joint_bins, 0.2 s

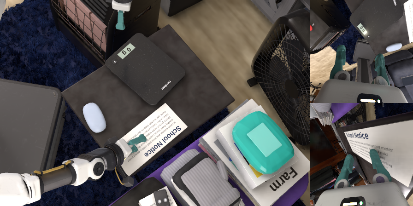R joints 48 105 52 80 28 6 -42, 568 -109 688, 57 59 -57, -39 -41 -82, 39. L joints 3 34 0 105 0 41 -4, 472 205 886, 0 0 -100, 0 -100 0, 72. Torso joints 628. Camera 592 -464 1929, 1 37 -93, 99 15 7

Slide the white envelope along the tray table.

146 126 124 143 123 128 123 142 128 128 128 128 128 128 128 255 128
